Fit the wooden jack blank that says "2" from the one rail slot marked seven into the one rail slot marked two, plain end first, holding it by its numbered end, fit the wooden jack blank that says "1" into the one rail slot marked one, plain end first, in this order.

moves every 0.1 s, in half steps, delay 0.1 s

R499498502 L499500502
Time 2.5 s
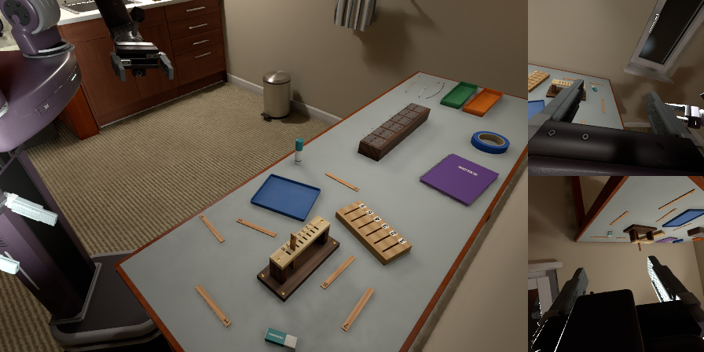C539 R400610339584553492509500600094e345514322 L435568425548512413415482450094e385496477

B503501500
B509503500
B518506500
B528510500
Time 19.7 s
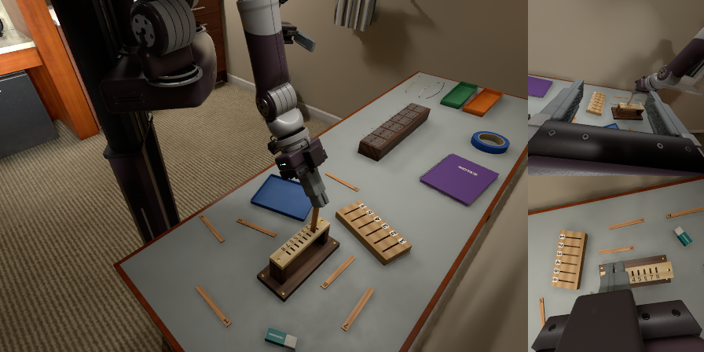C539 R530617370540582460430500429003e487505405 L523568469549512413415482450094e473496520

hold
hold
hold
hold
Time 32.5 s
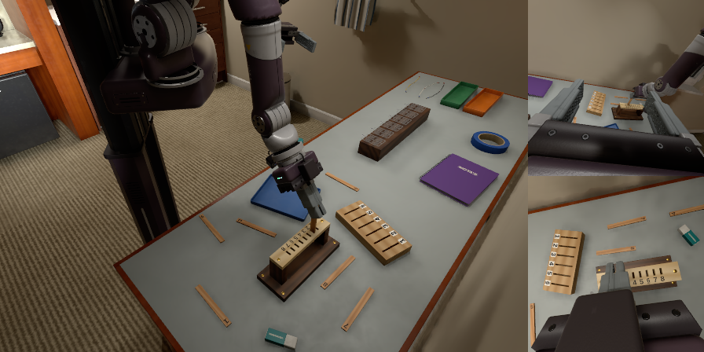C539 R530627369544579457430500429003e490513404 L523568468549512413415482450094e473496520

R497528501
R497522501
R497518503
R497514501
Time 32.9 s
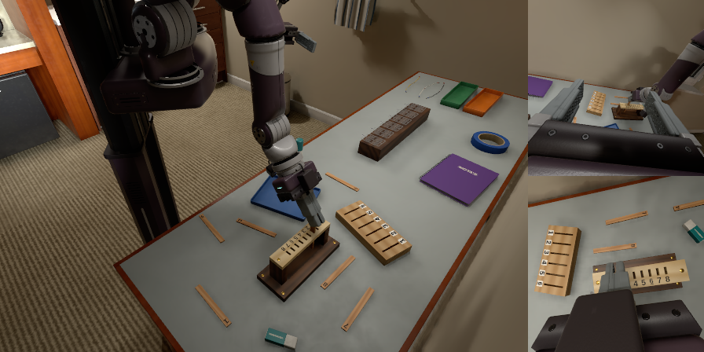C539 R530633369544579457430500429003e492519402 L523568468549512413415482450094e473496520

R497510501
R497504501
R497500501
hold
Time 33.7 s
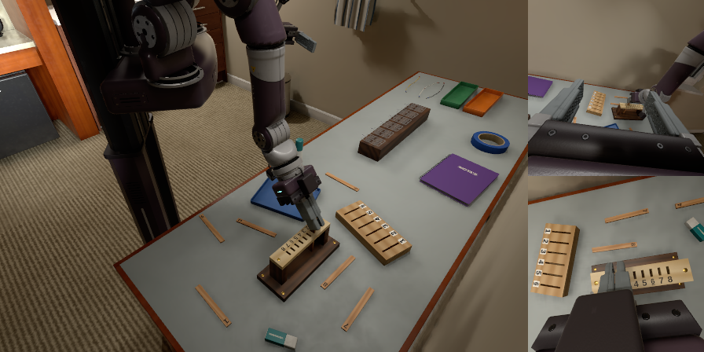C539 R530635369544579457430500429032e493522402 L523568468548512413415482450094e473496520

hold
hold
hold
R488468513
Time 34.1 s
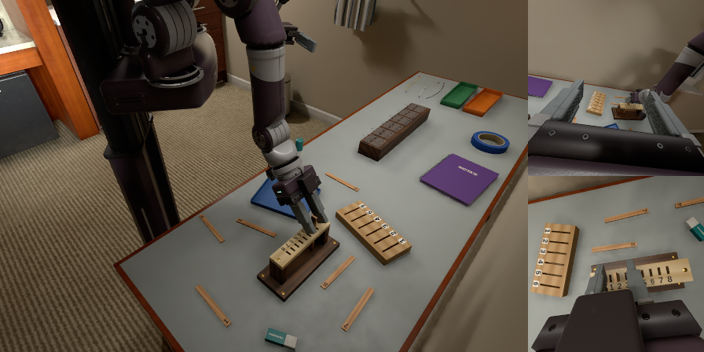C539 R530635369544579457430500429032e493522402 L523568468548512413415482450094e473496520

R474442517
R449454503501502503500
R427482483
R415510465503502503500
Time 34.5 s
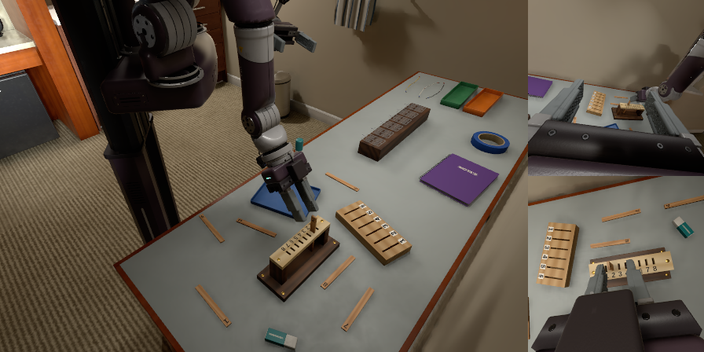C539 R522627370543580457429500429032e488513403 L523568469548512413415482450094e473496520

R410528455505504504503
R408538450505504504500
R407538452505504504500
R405538453505504504500
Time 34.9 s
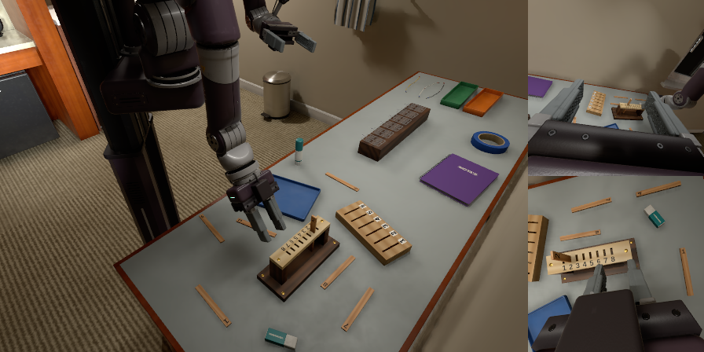C539 R503633360540582459428500430035e477516392 L523568468548512413415482450094e473496520

R406536451502504505500
R406536451502504505500
R407538452504504506500
R410540450504504506500
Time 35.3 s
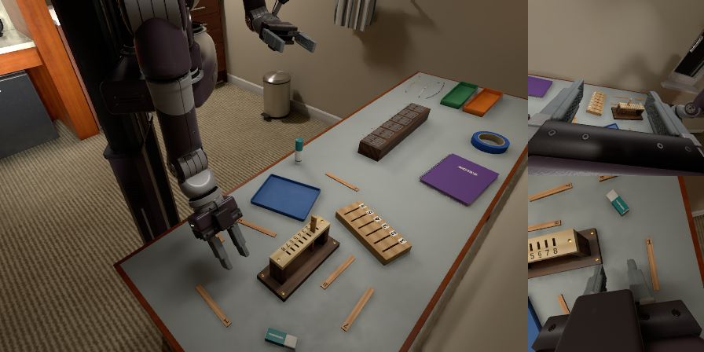C539 R480643348536585462427501432035e458525377 L523568468548512413415482450094e473496520

R416542453502504505500
R447546466
R484546481501502503500
R502528490
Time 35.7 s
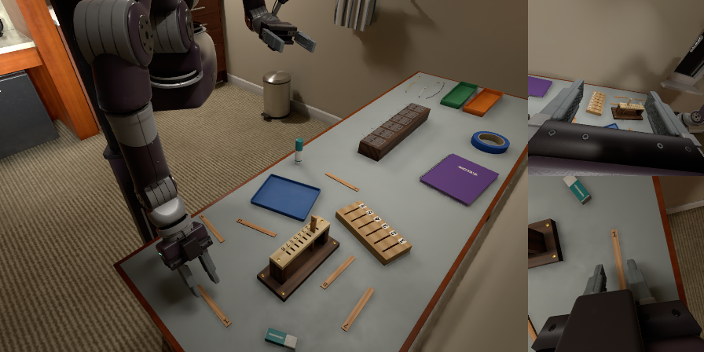C539 R468653341534586463426501433035e448535371 L523568468548512413415482450094e473496520

hold
hold
hold
R499498502500500500490
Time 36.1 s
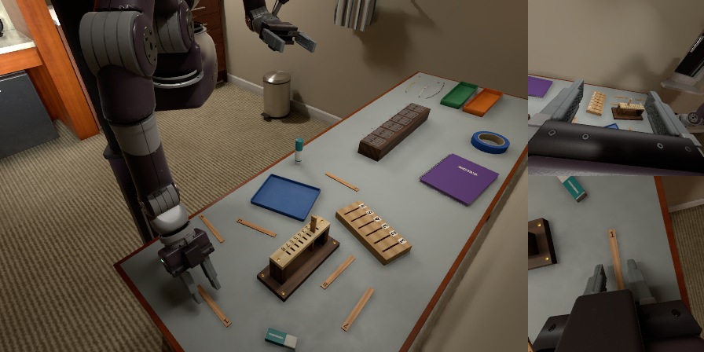C539 R468654340533587463425500433035e449536370 L523568468548512413415482450094e473496520

R500502500
R501508498
R502510496
R503508499
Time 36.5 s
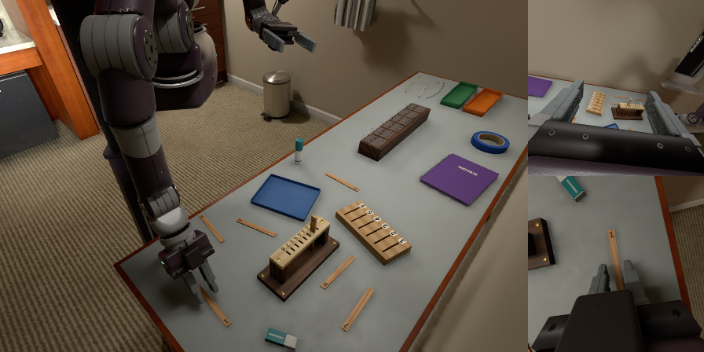C539 R469656339533587463425500433025e449537370 L523568468548512413415482450094e473496520

R503508499
R501508498
R501508498
R500508500
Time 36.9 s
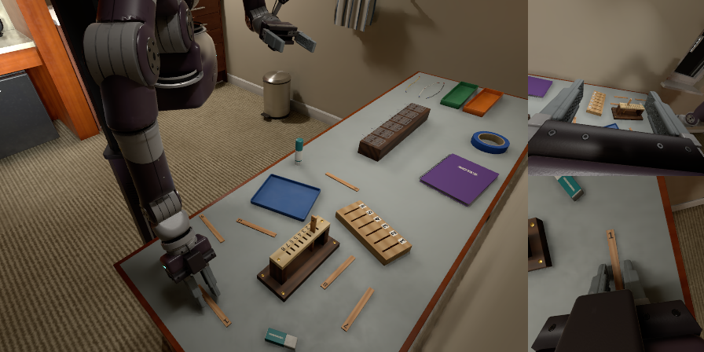C539 R469658339533587463425500433025e450540369 L523568468548512413415482450094e473496520

R499506502
R500504500
R500502500
R499502502
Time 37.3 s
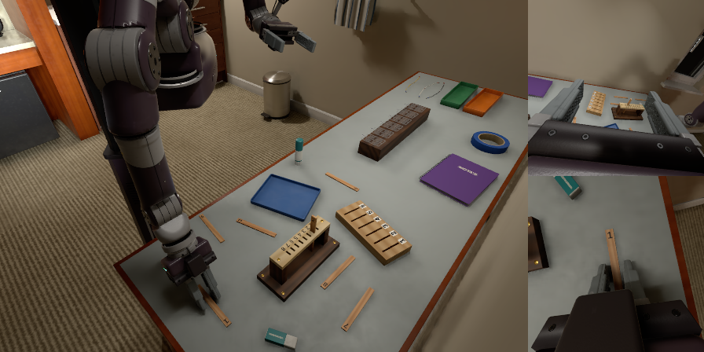C539 R469660339533587463425500433025e450541369 L523568468548512413415482450094e473496520

R499502502
R499502502
R499504502
R499504502
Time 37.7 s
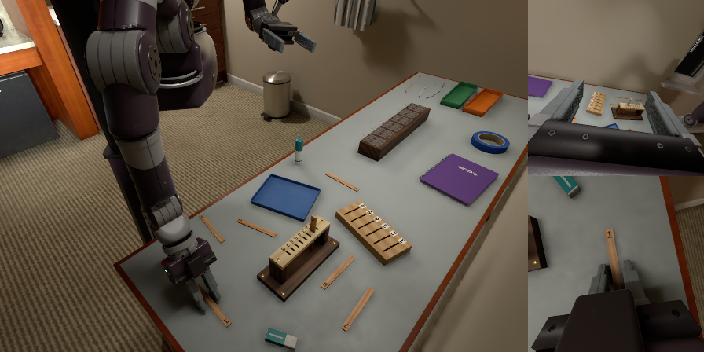C539 R469660339533587463425500433025e450542369 L523568468548512413415482450094e473496520

R499498502
hold
hold
hold
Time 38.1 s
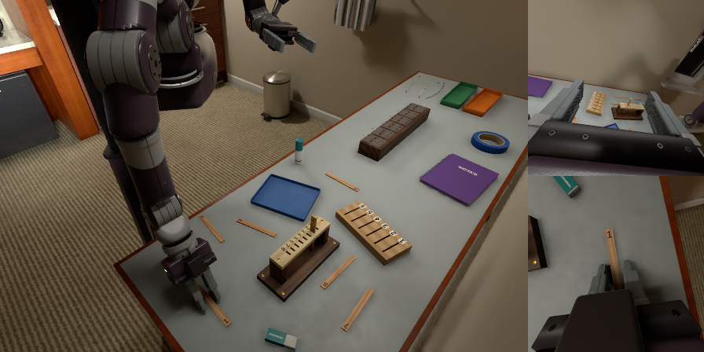C539 R469660339533587463425500433025e450542369 L523568468548512413415482450094e473496520

hold
hold
hold
R499496502500500500475
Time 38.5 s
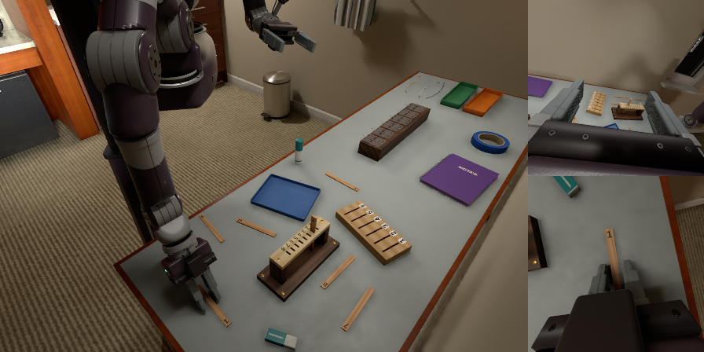C539 R469660339533587463425500433025e450542369 L523568468548512413415482450094e473496520

hold
hold
hold
hold
